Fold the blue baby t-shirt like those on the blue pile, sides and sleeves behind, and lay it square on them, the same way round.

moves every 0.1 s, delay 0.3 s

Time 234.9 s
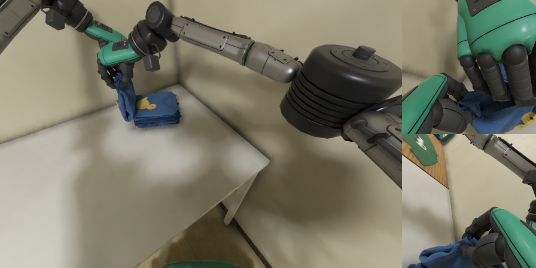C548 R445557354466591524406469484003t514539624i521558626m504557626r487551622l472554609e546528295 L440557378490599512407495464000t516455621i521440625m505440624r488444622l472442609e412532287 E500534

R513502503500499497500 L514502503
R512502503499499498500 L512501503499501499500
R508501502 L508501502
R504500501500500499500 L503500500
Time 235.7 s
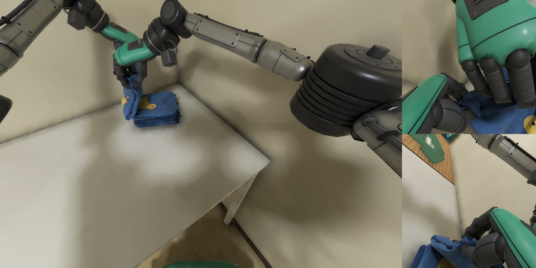C548 R453559355471593522405474483003t514539624i521558626m504557626r487551622l472554609e550528295 L447558380491599511406495465000t516455621i521440625m505440624r488444622l472442609e418532290 E500534

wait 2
R504501501 L504502501
R508503502499499499500 L508504502
R511504503499499498500 L511505502500501501500
R511504502498499498500 L511504502
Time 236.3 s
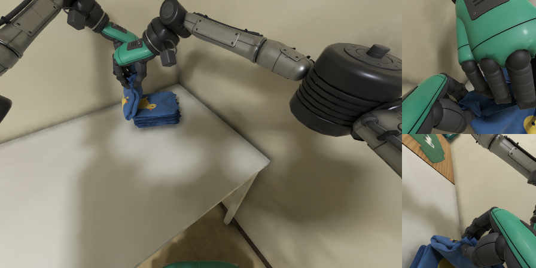C548 R453559355471593522405474483003t514539624i521558626m504557626r487551622l472554609e550528295 L447559380491599511406495465000t516455621i521440625m505440624r488444622l472442609e418532290 E500534

R510504502498499498500 L511504502
R510504502499499498500 L510504502
R510504502499499498500 L510504502
R510504502499499497500 L510504502500501500500
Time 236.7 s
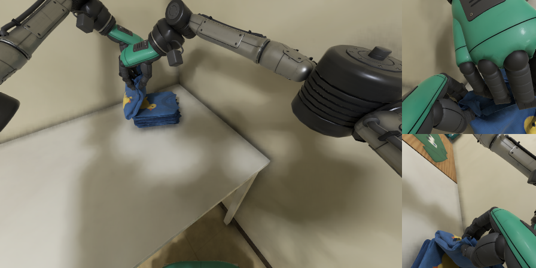C548 R457561356473594520405476482003t515539624i521558626m504557626r487551622l472554609e551529295 L452561381490599511406494466000t516455621i521440625m505440624r488444622l472442609e421532291 E500534

R509505503499499498500 L510505502
R508507502499499498500 L509506502
R508508502499499498500 L508508502
R508508502499499497500 L508508502500501501500
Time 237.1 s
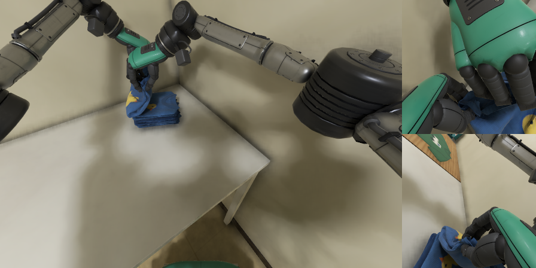C548 R461562357476595518404479481003t515539624i521558626m504557626r487551622l472554609e551530296 L456563382490599511406494467000t516455621i521440625m505440624r488444622l472442609e423533292 E500534

R508507502 L508508502
R508507502499499498500 L509507502
R508507502499499498500 L509507502
R508507502500499498500 L508507502500501501500
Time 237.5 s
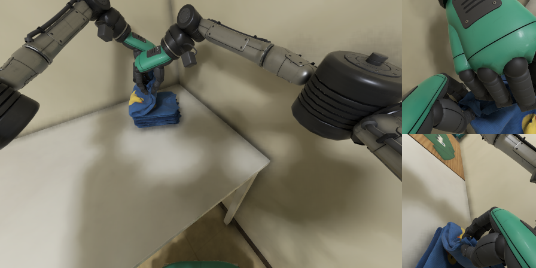C548 R465566358478596517404482480003t515539624i521558626m504557626r487551622l472554609e551531296 L459566383489599511406493468000t516455621i521440625m505440624r488444622l472442609e426534293 E500534

R507508502500500498500 L506508501
R506508501500500498500 L507508501
R505508501499500498500 L506508501500500501500t501487495
R505508501499499498500 L505508502
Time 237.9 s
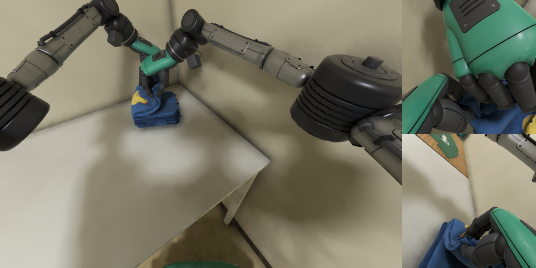C548 R468570359481597516404484479003t515539624i521558626m504557626r487551622l472554609e552532296 L463570384489599511405492469000t516455621i521440625m505440624r488444622l472442609e429535294 E500534

R505509501 L505508502
R505508501500500498500 L506508501t501487494i499512496r500501500l500501500
R503504501 L504505500500500501500
Le500497500
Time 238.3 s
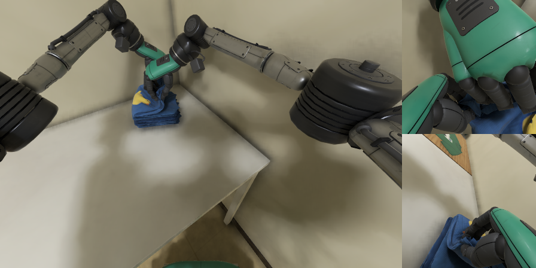C548 R470573360483597514403486478003t515539624i521558625m504557625r487551622l472554609e551533296 L465573384488599511405492469000t516455621i521440625m505440624r488444622l472442609e431536294 E500534

R500499500 L500499500500500500500
hold
hold
hold
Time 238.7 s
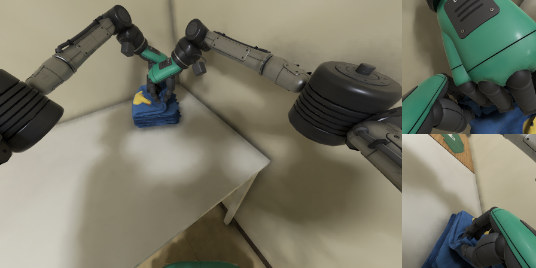C548 R471575360484598514403488479003t515539624i521558625m504557625r487551622l472554609e551534296 L466575385487599511405491469000t516455621i521440625m505440624r488444622l472443609e432536294 E500534

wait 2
R500500500
R502502501 L500502501
R504505502500499499500 L501504502
R505506503500499498500 L502506502500501500500
R505506503 L502506502
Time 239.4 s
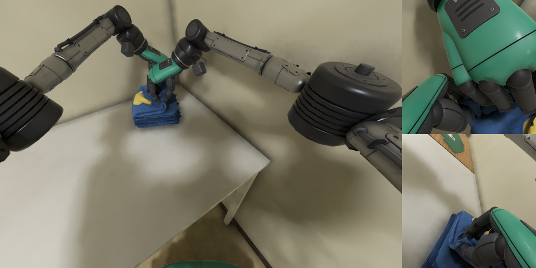C548 R471575361484598514403488479003t515539624i521558625m504557625r487551622l472554609e551534296 L466575385487599511405491469000t516455621i521440625m505440624r488444622l472443609e432536295 E500534

R505506504501500498500 L502505503
R506506504501500498500 L502505503500501499500
R504506503 L502505502
R504506502500500498500 L502505501500501500500
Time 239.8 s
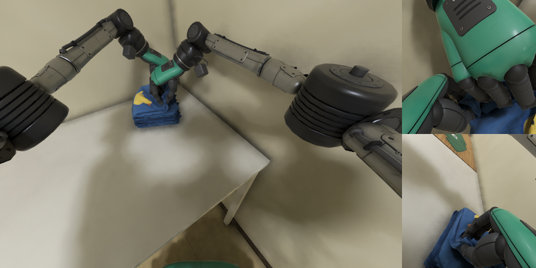C548 R473577362486598514403489478003t515539624i521558625m504557625r487551622l472554609e550535296 L467578386487599511405491470000t516455621i521440625m505440624r488444622l472443609e435536295 E500534

R503506502 L501505501
R503505501501499498500 L502504501
R503506501501499498500 L501505501500501500500
R503505502 L501505501
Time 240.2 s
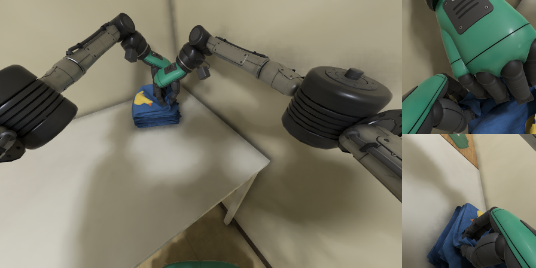C548 R475580363489598515403492478004t515538624i521558625m504556625r487551622l472554609e548535295 L467580387488599511405492471000t516455621i521440625m505440624r488444622l472443609e439535296 E500534

R502505502t501512496i499492498m500497499
R501503501500501499500t501515495i499490497 L500502501
R501503501t502517494i499489496m501496498
Rt502519493i500488496m501495498
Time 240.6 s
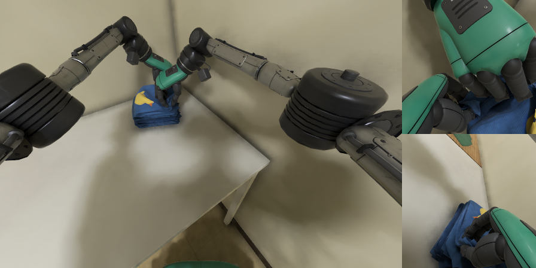C547 R476581364490598516403494477004t515538624i521558625m504556625r487551622l472554609e548536296 L468581387488599511404492472000t516455621i521440625m505439624r488444622l472443609e441535296 E500534

Rt503521491i500486495l501499500
hold
Rt502522491m500494497
L500501501
